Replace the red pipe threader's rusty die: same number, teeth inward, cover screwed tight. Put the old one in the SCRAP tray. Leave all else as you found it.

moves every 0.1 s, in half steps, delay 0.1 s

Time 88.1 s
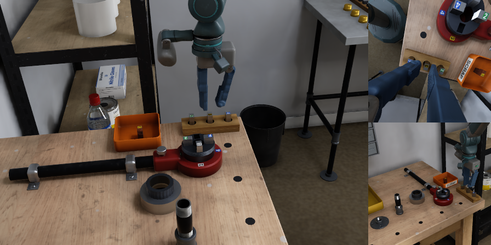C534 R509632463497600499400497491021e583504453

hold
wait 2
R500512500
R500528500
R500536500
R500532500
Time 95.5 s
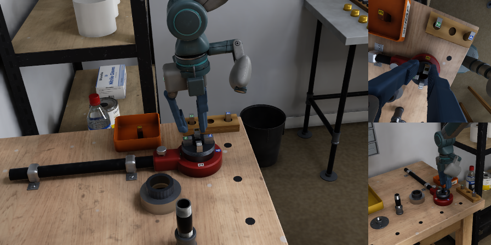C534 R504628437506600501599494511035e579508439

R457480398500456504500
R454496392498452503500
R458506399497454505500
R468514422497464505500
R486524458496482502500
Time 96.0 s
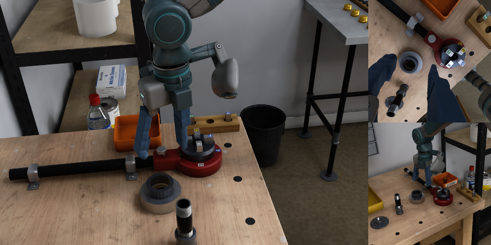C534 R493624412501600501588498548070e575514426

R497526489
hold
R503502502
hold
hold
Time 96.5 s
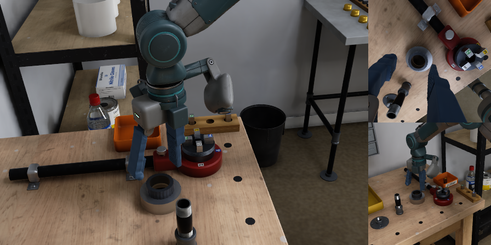C534 R491629407501600500584500555070e573518424

hold
hold
R502498501
hold
hold
R503496502
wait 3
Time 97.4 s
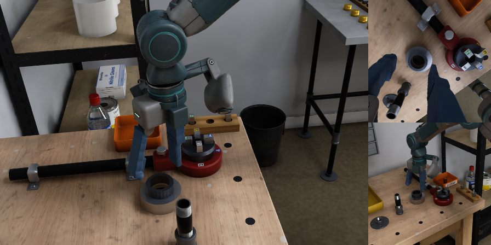C534 R491629407500600500584500554070e573518424

R501514498500500500495
R500532496
R500544496
R501542498
R498534499
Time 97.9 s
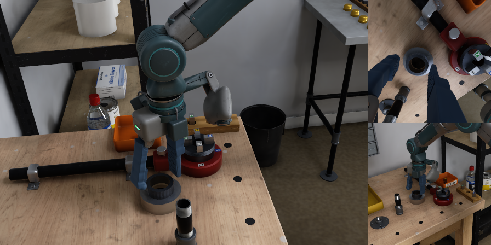C534 R490636406501600500584499554065e571521423

R498520496
R498510496
hold
hold
R503496499501500503460
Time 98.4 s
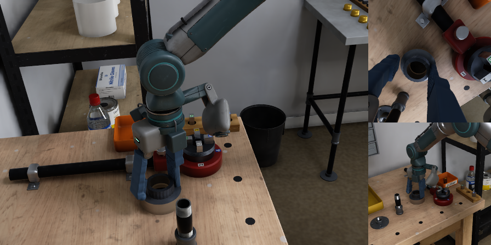C534 R489641406501600500584500554065e569525423

R503496499499500502460
R504496500500500500460
hold
R503498499500500500460
R503498499500500500490
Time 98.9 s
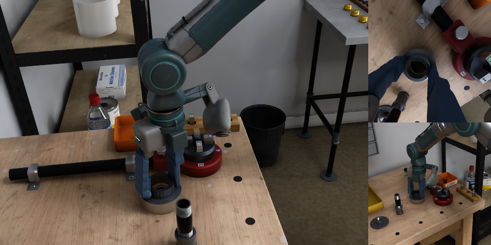C534 R490641406500600500584500554053e569524423

R503498499500500500490
R503498499500500500490
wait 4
R503474499
R502446501
R502410501
R509392508500496500500
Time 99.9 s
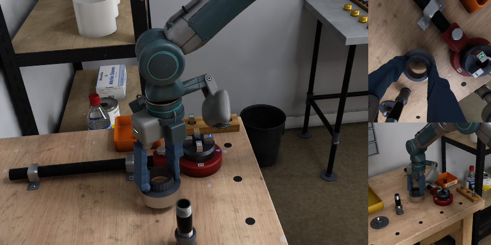C534 R490634406500600500584500554053e570522423

R523402535500486500500
R539428566499476502500
R551462590499468502500
R557484598500464500500
R556498593501466498500
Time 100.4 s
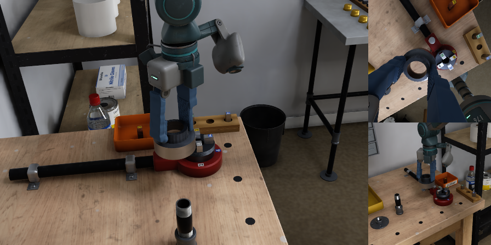C534 R498616421500600500571501570053e581506430

R548502579500470500500
R532514550500480500500
R519522523502490501500
R506516506
hold
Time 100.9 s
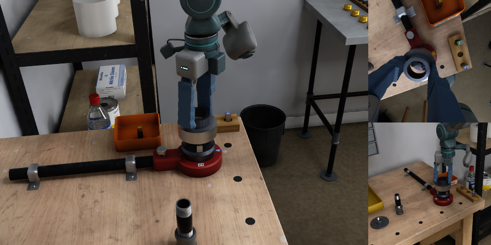C534 R507620436500600500556500583053e586500439

hold
hold
R503512499
R501528498
R503532499
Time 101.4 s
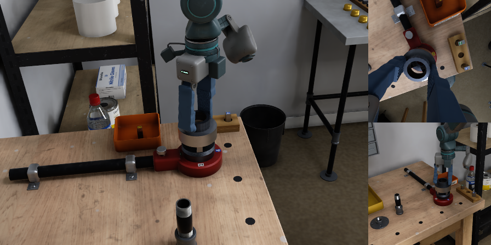C534 R507623436500600500556500583053e585501439

R501520498
R504506498
R503500499
R503500499498500499500
hold
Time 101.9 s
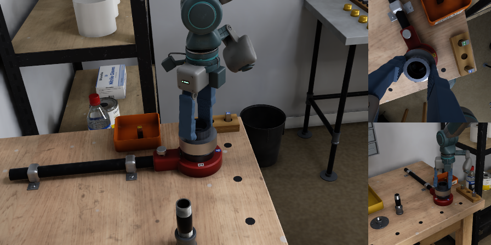C534 R507627436500600500556500583053e583503439

hold
R508500495500528500500
R513502489500558500500
R516502482500588500500
R515502476500608500500
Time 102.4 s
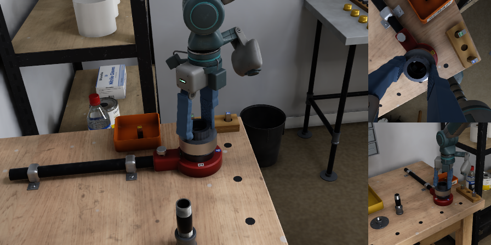C534 R508627435500600500577500563053e583503438

R511502471500618500500
R504502470498620499500
R497500470498620499500
R492500471497620501500
R485500474499618502500
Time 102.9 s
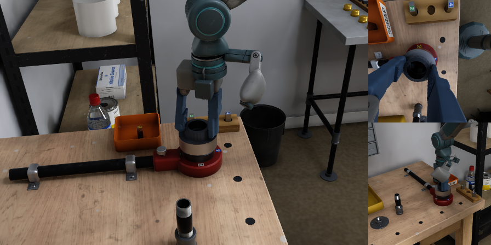C534 R509627428500600501591500460053e584502435

R480500479499618502500
R476500485499620502500
R473500490499620502500
R472500497499618502500
R472500504501618503500
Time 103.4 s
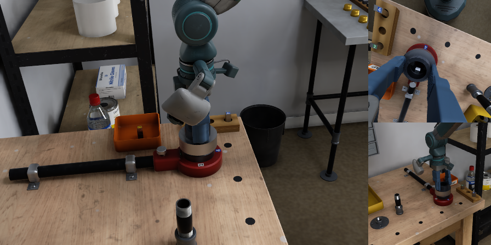C534 R504627424501600500504500400053e581506433

R473500509501620503500
R476500516501620503500
R480500521502620501500
R484500526502620501500
R492500528503620499500
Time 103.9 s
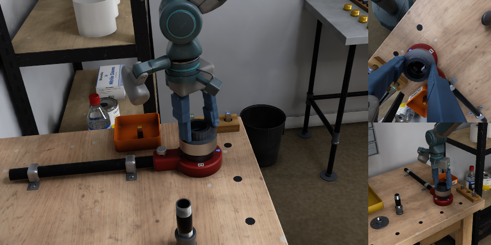C534 R497627427500600499412500453053e577510434

R498498529503618499500
R506498529503618499500
R511496528503616499500
R512496522501598498500
R514498516501572498512
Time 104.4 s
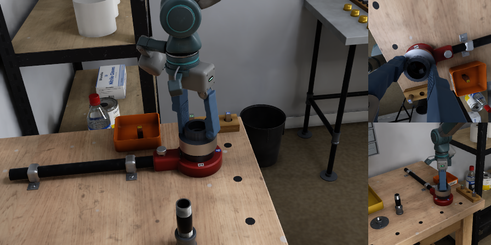C534 R497627434499600499417500556053e578509437

R509498508501540498500
hold
hold
R501496498501494498500
R495496497500472500500
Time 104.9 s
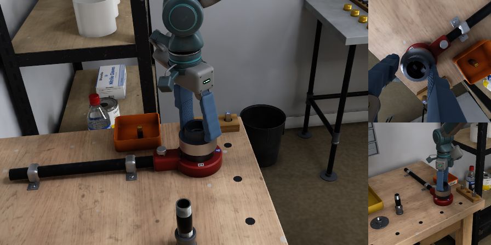C534 R498627436500600500433500575065e578509438

R491498492500444500500
R489498484500414500500
R491496473500392500500
R497498467500382500500
R504498467499380502500
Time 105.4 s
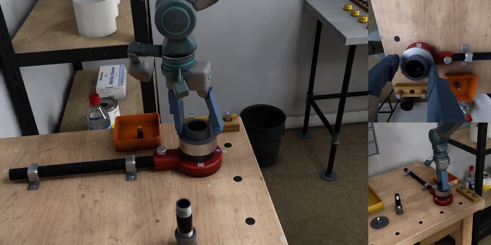C534 R496627432500600500401500513065e576511437

R512496470499380502500
R517496473500382500500
R522496476500382500500
R527498479498380499500
R532496487498380499500
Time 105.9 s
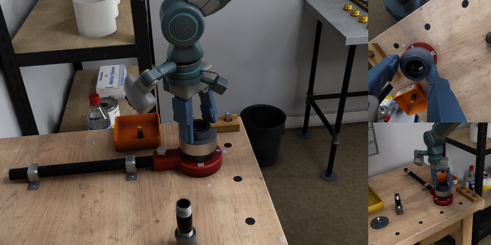C534 R499627424500600501445500417065e578509433

R535498493498380499500
R532498501498382499500
R531496507500382500500
R529496513500380500500
R528498519498380499500
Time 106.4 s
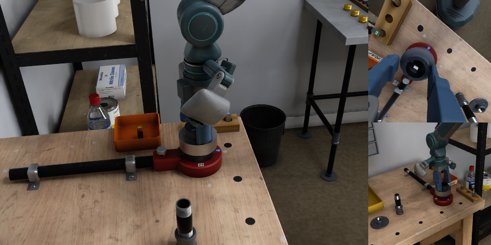C534 R507627424500600500551501414065e582504432

R522498525498382499500
R516498528500382500500
R508496529500380500500
R503498530501380498500
R496498530500380500500
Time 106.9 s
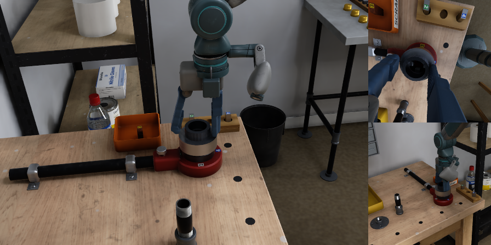C534 R511627431500600499600500508065e585501436

R489498526500384500500
R487496518502404501500
R486498508502428501460
R493498500500460500460
R498498499500486500460
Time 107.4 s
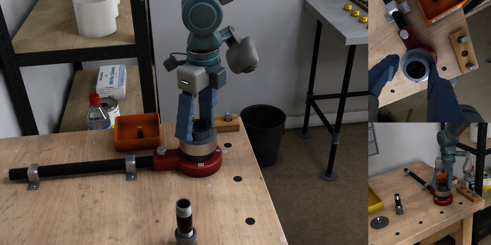C534 R507628436500600500558500581065e583503439

hold
R504496500502500501460
R504496500500500500490
R504496500500500500490
R504496500500502500490
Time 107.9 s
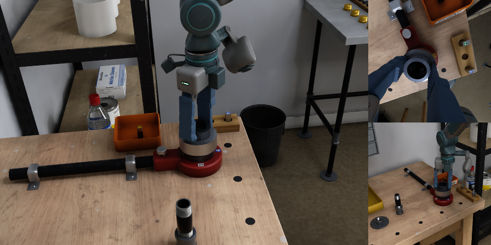C534 R507628436500600500556500583052e582504439

hold
hold
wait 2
R509496496500528500500
R513496489500558500500
R517496484500588500500
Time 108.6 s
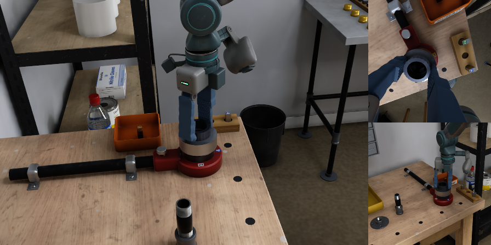C534 R507628436500600500562500578052e583503438

R516496477500608500500
R511496474500618500500
R505496473500618500500
R499496471500618500500
R493496472499620502500
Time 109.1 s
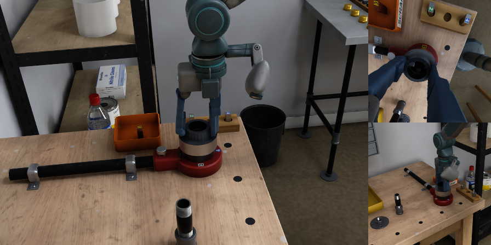C534 R510628430500600501600500492052e584502435

R487496476499620502500
R482496480499618502500
R479496485499618502500
R476496490501620503500
R474496496501620503500
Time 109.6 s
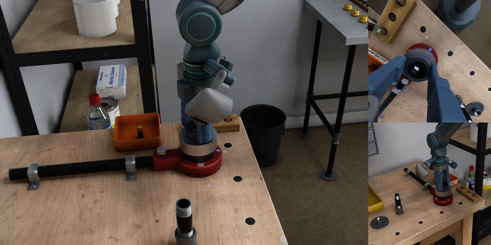C534 R506628424501600500537500407052e581505433

R475496503501618503500
R476496509502618501500
R477496514502618501500
R481496519503618502500
R485496524504618500500
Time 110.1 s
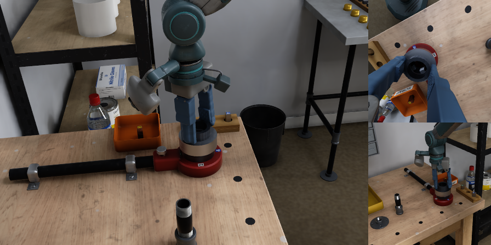C534 R499628426501600499432499426052e578509434

R492496525503618499500
R498496527503618499500
R504496528503618499500
R509496527503616499500
R511496521501598498500
